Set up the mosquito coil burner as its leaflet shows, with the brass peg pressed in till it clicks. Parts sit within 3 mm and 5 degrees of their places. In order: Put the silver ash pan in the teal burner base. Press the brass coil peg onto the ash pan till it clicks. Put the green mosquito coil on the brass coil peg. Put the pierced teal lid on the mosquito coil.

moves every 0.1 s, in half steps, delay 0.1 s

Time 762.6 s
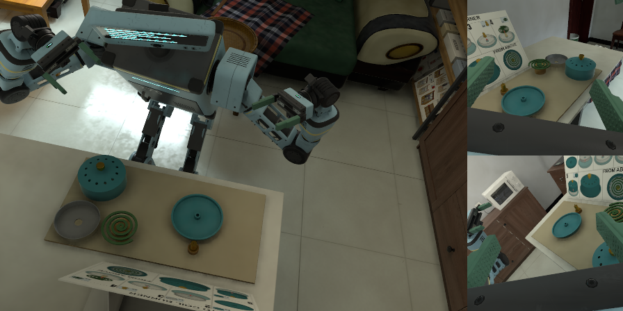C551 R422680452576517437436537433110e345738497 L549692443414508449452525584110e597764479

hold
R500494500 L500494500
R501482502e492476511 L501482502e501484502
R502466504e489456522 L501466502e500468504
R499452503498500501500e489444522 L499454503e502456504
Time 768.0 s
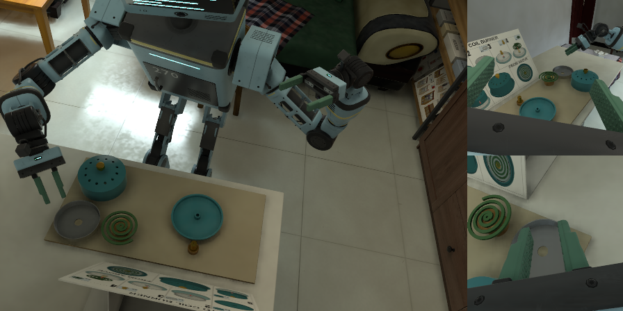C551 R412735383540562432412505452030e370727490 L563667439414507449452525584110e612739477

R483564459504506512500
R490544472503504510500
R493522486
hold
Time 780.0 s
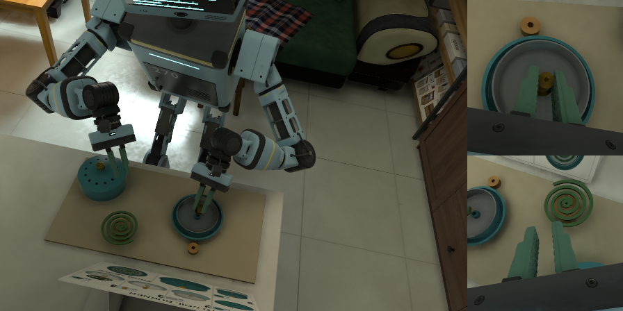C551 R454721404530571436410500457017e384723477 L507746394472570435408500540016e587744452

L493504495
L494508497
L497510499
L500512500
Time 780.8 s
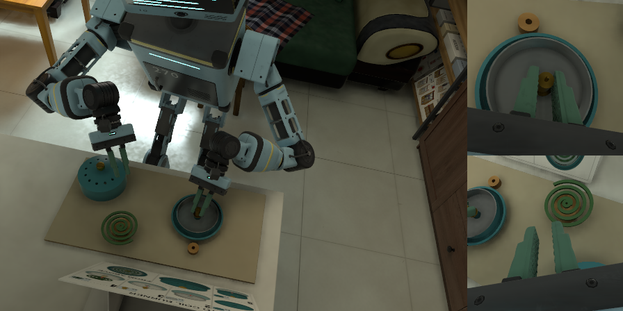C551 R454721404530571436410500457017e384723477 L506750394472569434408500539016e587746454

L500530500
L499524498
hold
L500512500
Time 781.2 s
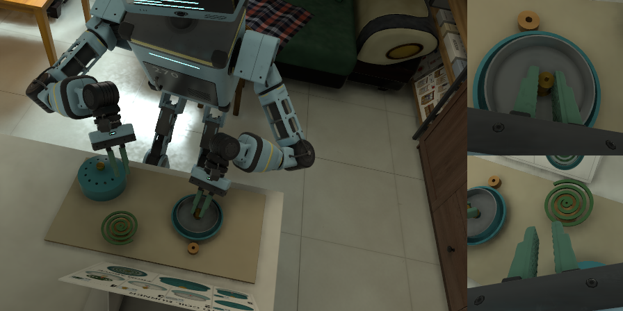C551 R454721404530571436410500457017e384723477 L506751394471569433408500539016e588747455

L500504500
L500502500
hold
hold
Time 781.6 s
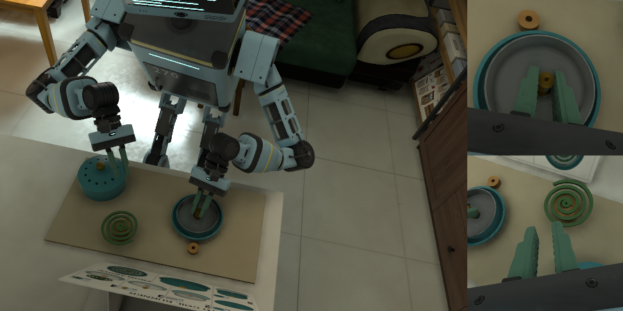C551 R454721404530571436410500457017e384723477 L506751394472570434408500539016e587746454

hold
L500502500502500499518
hold
hold
hold
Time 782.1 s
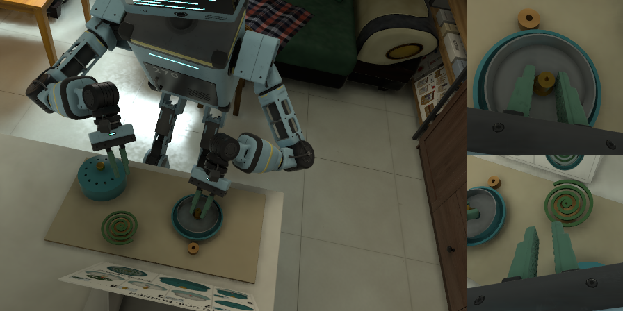C551 R454721404530571436410500457017e384723477 L506751394472571435408500539034e587746454

R501502497499500498540 L500496500
R500516482497496499540 L500482500
R501532463497492499540 L501464502
R501548443496486497540 L507448514500496500500
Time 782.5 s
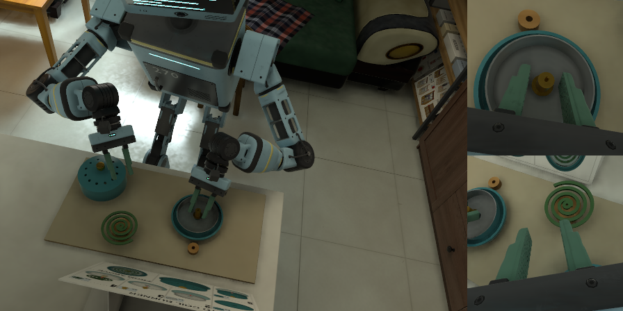C551 R454724401532570436411500455048e385725477 L506748394472571435408500540034e586745452

R503562428495482496540 L518434526500494500500
R502568422494482497540 L538426530500490500500e524452481
R502566427495482498500 L560424525500488500500e547434486
R503556442495486498500 L581432512502488499500e558438503
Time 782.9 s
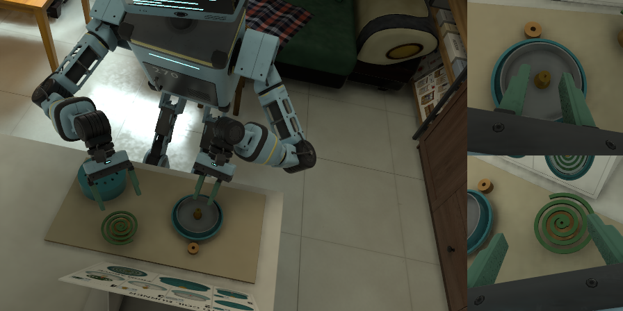C551 R455737386542567439417501444106e390729476 L512734399476570433406500534034e591736449

R502542461495490498500 L591444497502488499500
R501520481 L598454484500488500500
R499508494 L601466476500488500500
L602476466500488500500
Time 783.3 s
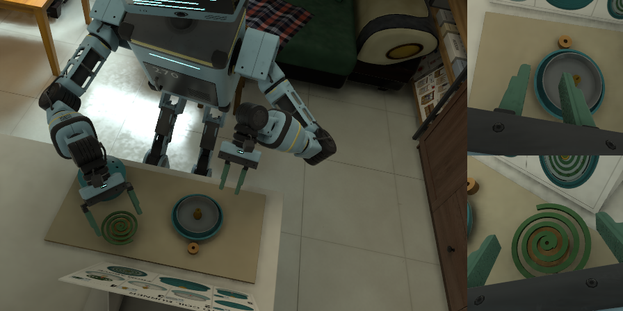C551 R455744379546566440421500439110e392730476 L532722398482571432403500526034e606726456

L600484458500490500500
L593494453500490500500
L582502450500490500500
L563506456499490498500
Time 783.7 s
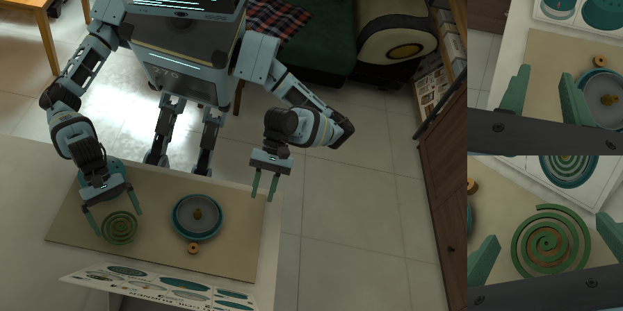C551 R455744379546566440421500439110e392730476 L553720389487571431402499518034e616718466

L542508464499492498500
R500500500 L521506480
hold
hold
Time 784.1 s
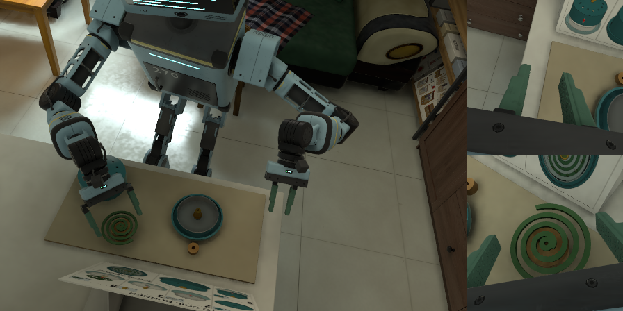C551 R455744379546566440421500439110e392730476 L561721382490571430401500514034e617718467

hold
hold
hold
R502522499
R502542499
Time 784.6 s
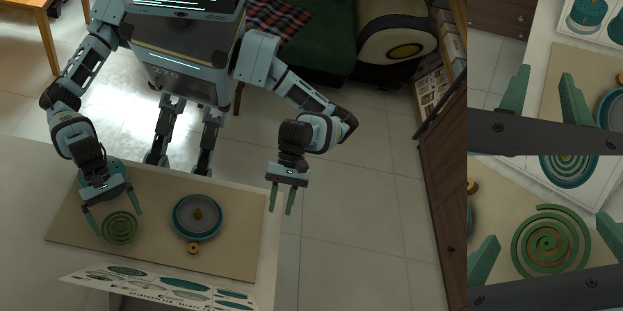C551 R455745379546565440421500439110e393731476 L561721382490571430401500514034e617718467

R502540499
R499522498
R500512500
hold
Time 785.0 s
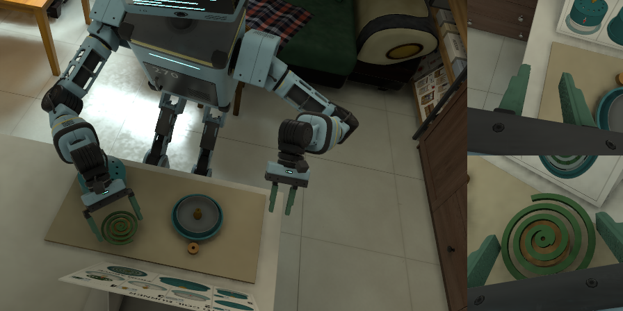C551 R455752378546566440421500439110e393734477 L561721382490571430401500514034e617718467

hold
R500498500500500500497
hold
R500500500500500500497
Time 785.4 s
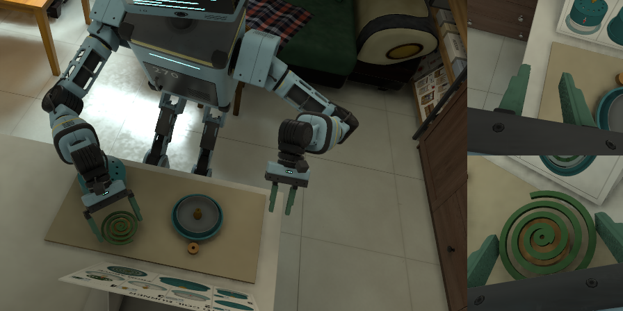C551 R455752378546566440421500439107e393733477 L561721382490571430401500514034e617718467

hold
R500500500500500500497
hold
R500500500500500500497
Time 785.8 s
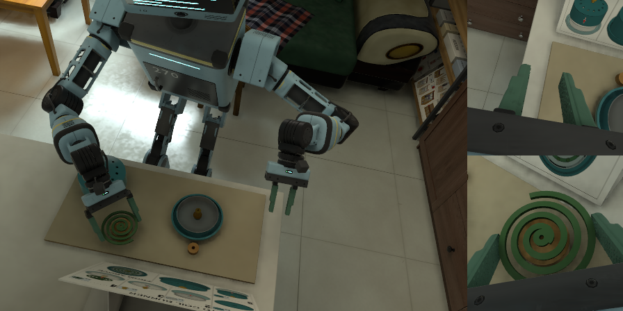C551 R455752378546566440421500439100e393733477 L561721382490571430401500514034e617718467

hold
R500498500500500500497
R500486500
R505472502
R527464508
R556464516
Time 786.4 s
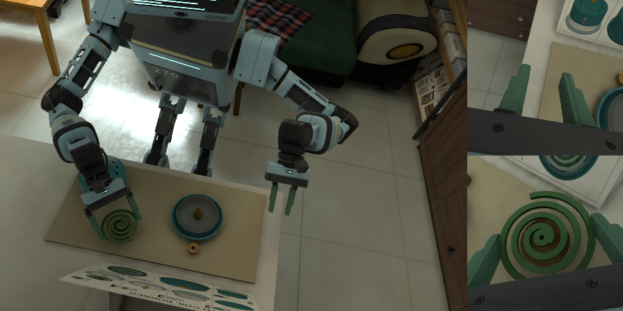C551 R456748379546566440421500439100e394732476 L561721382490571430401500514034e617718467

R580468523
R594474527
R599482529
R601486528500498500500
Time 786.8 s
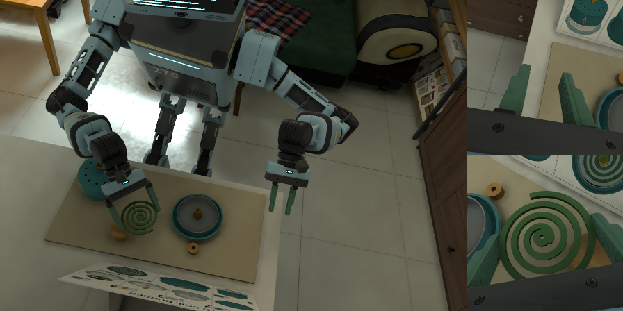C551 R474741384546565440421500439100e402730472 L561721382490571430401500514034e617718467

R602494530
R599498529
R594506527
R586512525
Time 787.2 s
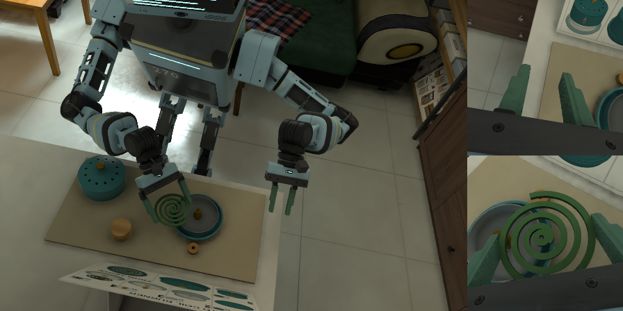C551 R495740390546566440421499439100e415730469 L561721382490571430401500514034e617718467

R567518519
R546520514
R522514507
hold
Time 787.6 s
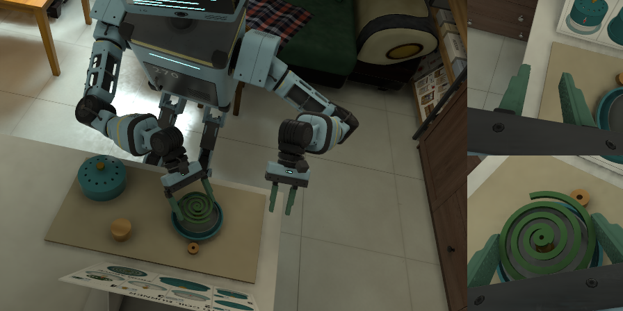C551 R508744394546566440421500439100e423732469 L561721382490571430401500514034e617718467

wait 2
R500500500
hold
R498504501
R498508501
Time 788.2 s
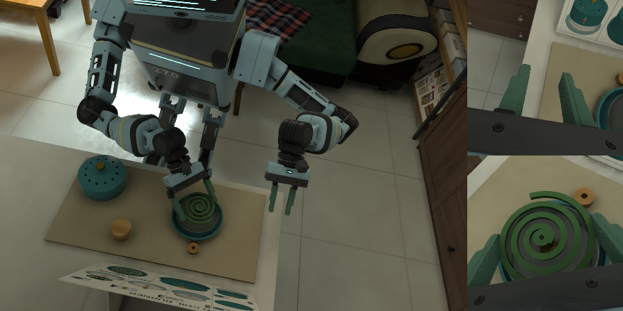C551 R508744394546566440421500439100e422732469 L561721382490571430401500514034e617718467

R497510499
R499508498
R500510500
R501510502
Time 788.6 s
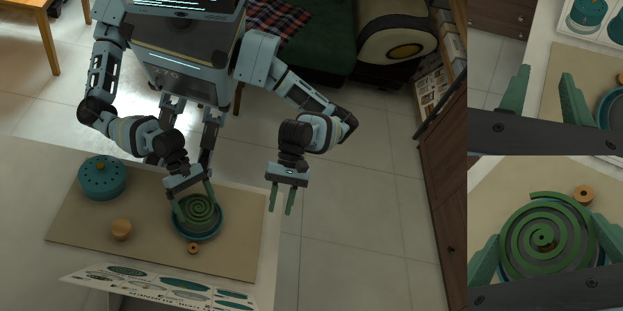C551 R508746394546566440421500439100e422733469 L561721382490571430401500514034e617718467

R500512500
R500512500
hold
hold
